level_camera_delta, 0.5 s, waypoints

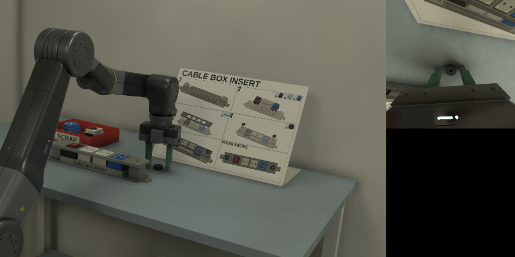R -63 488 1470, 0 100 0, 97 0 -22, 46. Base. Camera 1352, 2 24 97, 100 -8 0

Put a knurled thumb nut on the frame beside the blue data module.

R500500500500500499454 B500500500
